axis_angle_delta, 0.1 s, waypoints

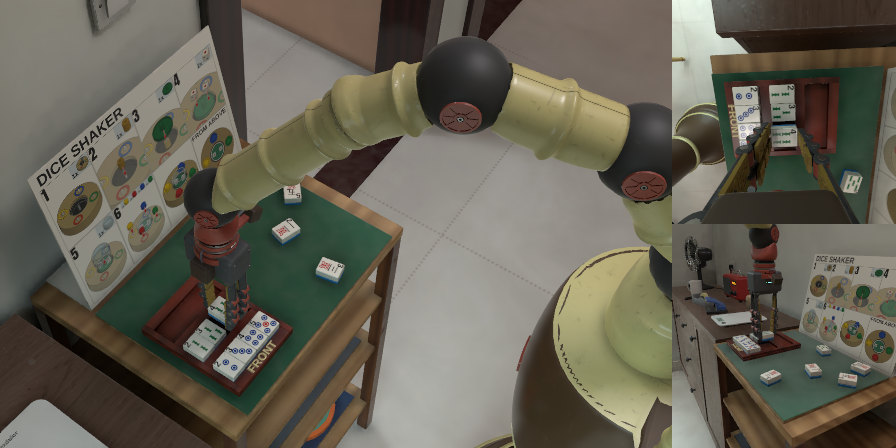R 670 178 72, 1 0 -100, 99 -16 1, 41. Camera 197 887 1396, 23 -56 -79, -90 -42 4

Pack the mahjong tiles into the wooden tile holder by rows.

position: -0.1 0.0 -0.4; rotation: 0.25 -0.61 -0.75 0.2; gripper: 3.6
